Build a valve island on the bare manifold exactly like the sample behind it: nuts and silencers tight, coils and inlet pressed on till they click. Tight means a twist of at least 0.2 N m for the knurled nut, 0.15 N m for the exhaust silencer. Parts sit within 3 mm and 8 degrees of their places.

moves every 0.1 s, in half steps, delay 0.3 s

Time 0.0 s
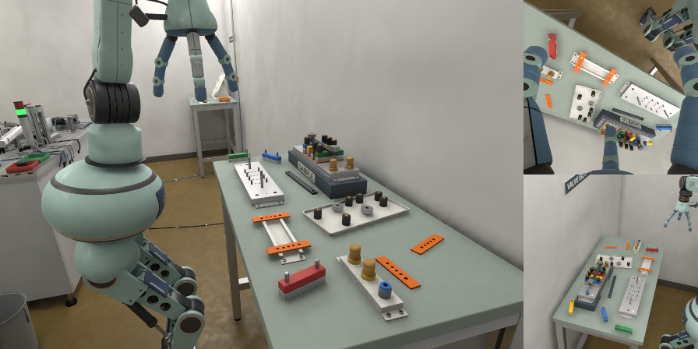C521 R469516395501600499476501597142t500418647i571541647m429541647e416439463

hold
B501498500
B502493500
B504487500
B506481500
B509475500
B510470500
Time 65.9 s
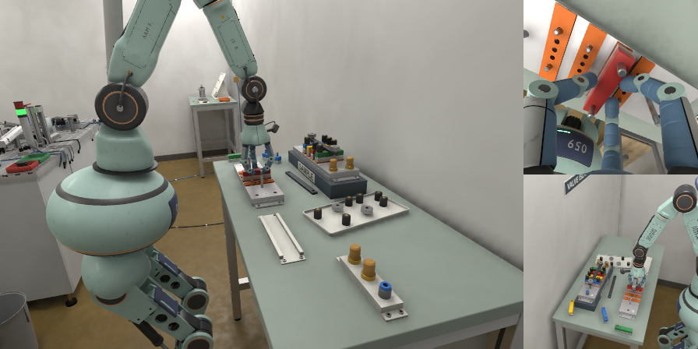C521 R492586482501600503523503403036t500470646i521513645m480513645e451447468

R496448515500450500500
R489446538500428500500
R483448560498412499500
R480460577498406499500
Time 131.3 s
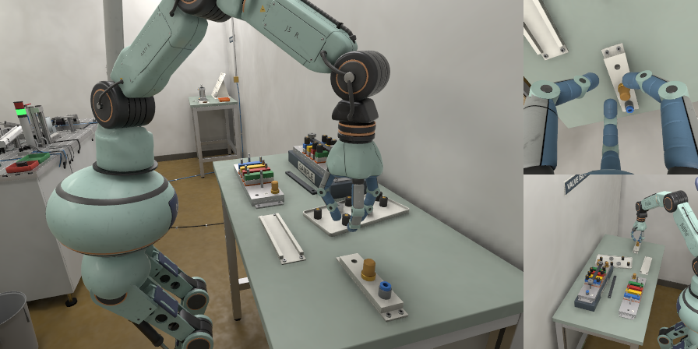C521 R538577371500600500587500451032t500476646i521512646m479512646e475477418

R505520491
R502506499
hold
hold
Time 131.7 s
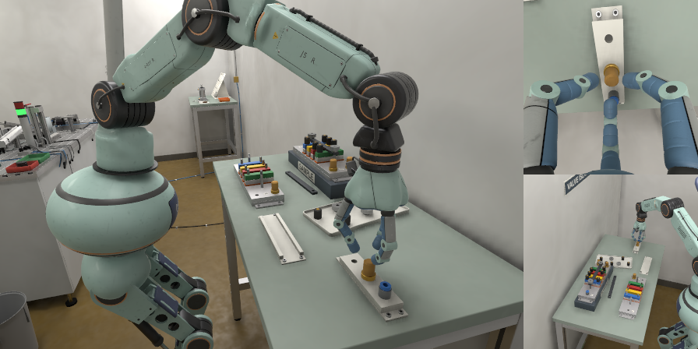C521 R542583363500600500594500465032t500476646i521512646m479512646e478487412

R500500500
R500504500
R500506500
R502510501
R502510501
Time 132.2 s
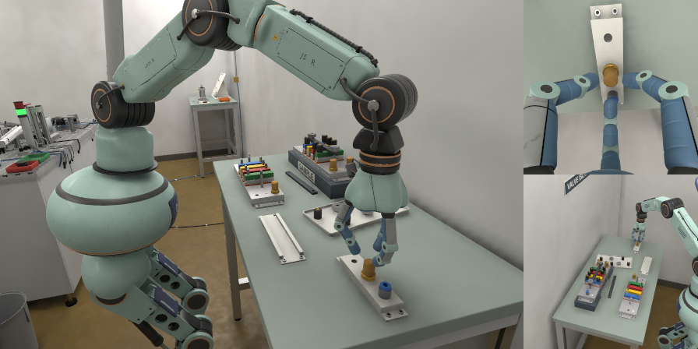C521 R542583363501600500594499465032t500476646i521512646m479512646e478487412

R500512500
R500512500
R500512500
R500512500
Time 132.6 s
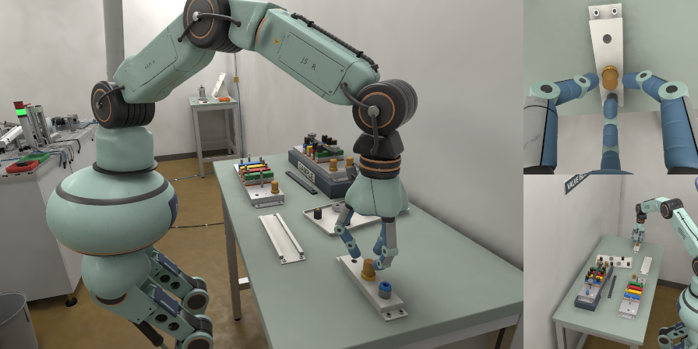C521 R542586363501600500594499465032t500476646i521512646m479512646e478488412

R500510500
R500506500
hold
hold
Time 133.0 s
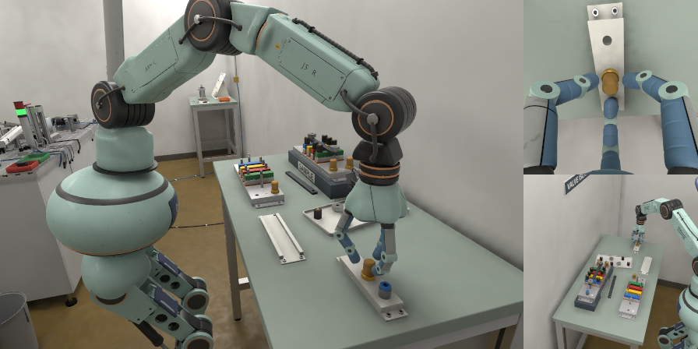C521 R542588363501600500594499465032t500476646i521512646m479512646e479489412

hold
Rt500504500i496498500m504498500
hold
Rm504498500
Rt500504500i496498500m504498500
Ri496498500m504498500
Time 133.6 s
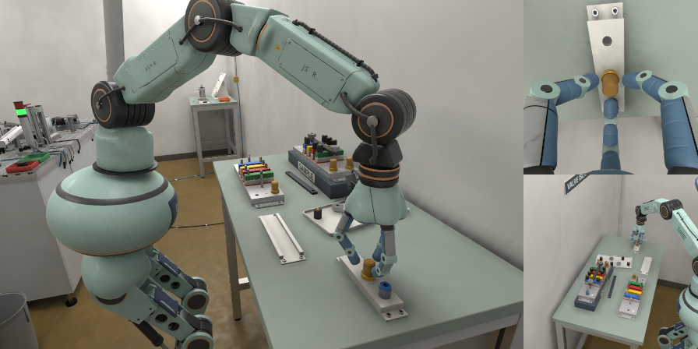C521 R542588363501600500594499465029t500478646i520511646m480511647e479489412

Rt500504500i496498500m504498500
Rt500504500i496498500m504498500
Rt500499500i496498500m501500500
Rt500502499i496498498m505497498
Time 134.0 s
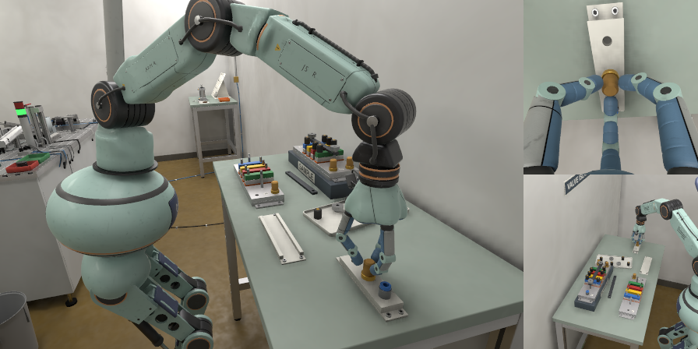C521 R542588363501600500594499465019t500482646i515509646m485509647e479489412

Rt500507496i490494494m511494494
Rt500510496i489494493m512493493
Rt500509496i490494494
hold
hold
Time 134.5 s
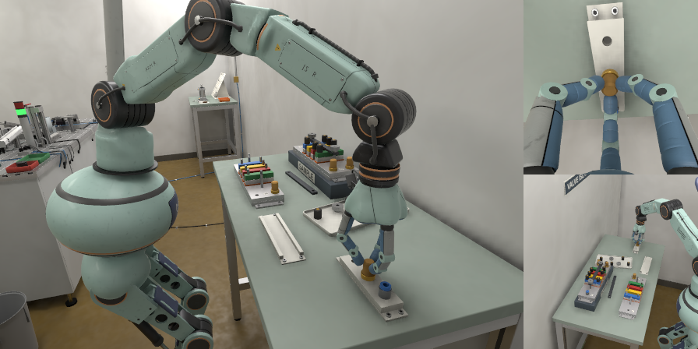C521 R542588363501600500594499465015t500483646i513507646m487507646e479489412

R500482500
R497464503500494500500
R488452520500472500500
R478448541500446500500
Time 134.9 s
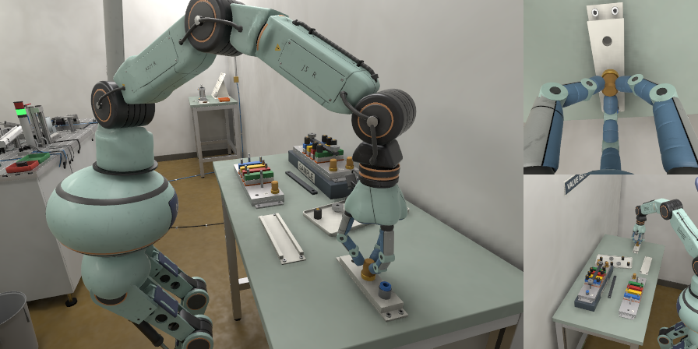C521 R542587363501600500594499465015t500484646i513507646m487507646e479489412

R461452570499422502500i489494494m511493494
R448460593499408502500t500510495i488493493m513492492
R441470606500400500500t500511495i486492492m515491492
R438480609500398500500t500512494m515491491
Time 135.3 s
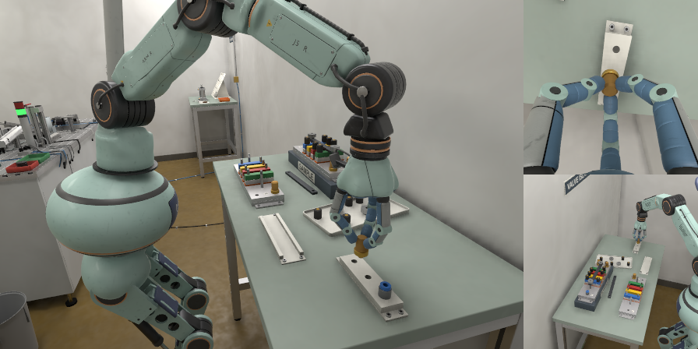C521 R537577372501600499600499501015t500484646i513507646m487507646e474476419

R438486607501400502500
R438490609501398502500
R438494609501398502500
R437498611499398502500
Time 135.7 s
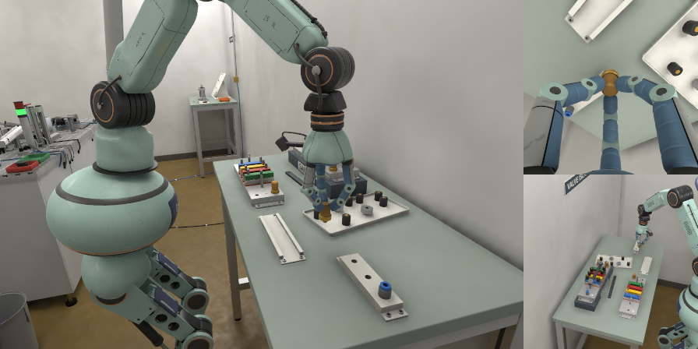C521 R524572395502600499572500570014t500484646i513507646m487507646e464458433

R440502610499400502500
R440506608501400502500
R438512607501398502500
R441516606502400501500
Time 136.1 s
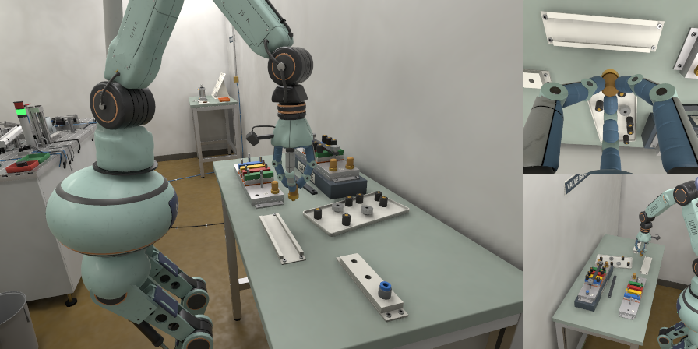C521 R511571419502600498503502600014t500484646i513507646m487507646e453448446

R444524602502402501500
R449532591501408502500
R462538568501424502500
R478538540502448501500
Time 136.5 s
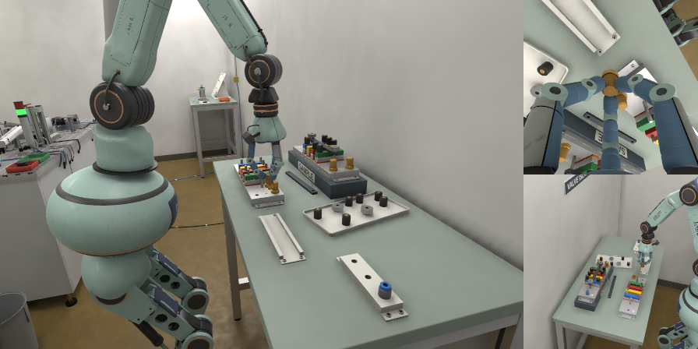C521 R498575442502600499434502575014t500484646i513507646m487507646e445443455

R489528518502472501500
R496514505
hold
hold
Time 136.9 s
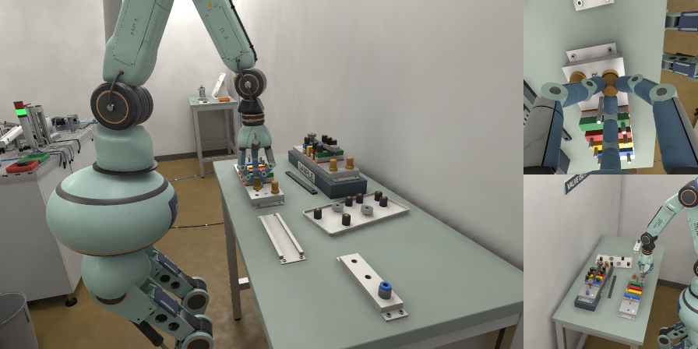C521 R492583452501600499409501541014t500484646i513507646m487507646e448445458

hold
R500502500
R499504502
R499506502
R500508500
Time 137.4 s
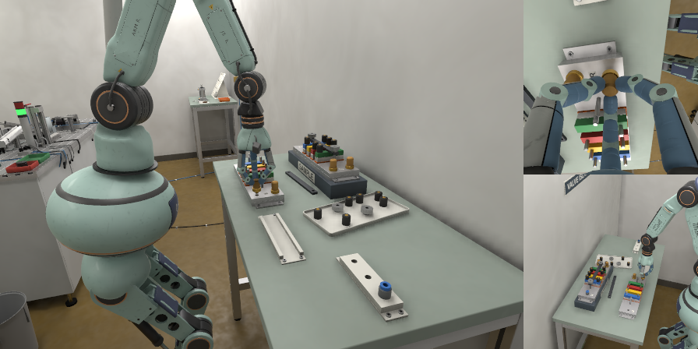C521 R492583452501600500409501541014t500484646i513507646m487507646e448445458

R500510500
R500510500
R500508500
hold
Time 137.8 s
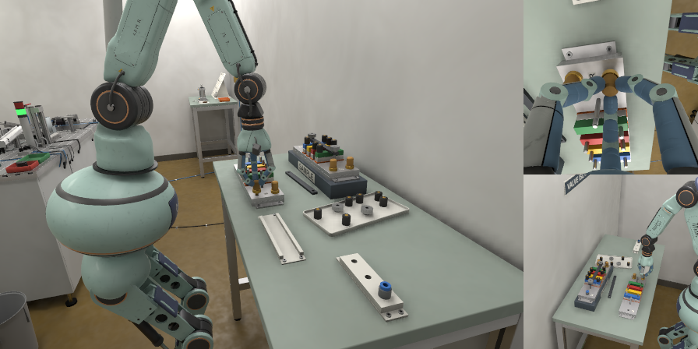C521 R492585453501600500409501541014t500484646i513507646m487507646e450446458

R500500500
hold
hold
hold
hold
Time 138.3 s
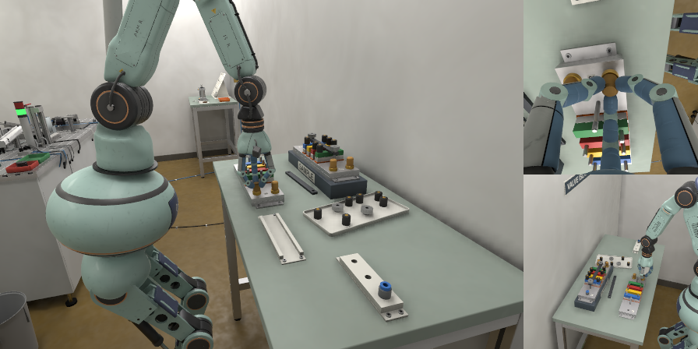C521 R492586453501600500409501541014t500484646i513507646m487507646e451446458

hold
R500500500500516500500
R500500500500538500500
R501500502500570500500
R501500502500598500500
R500500500500612500500
R500500500500614500500
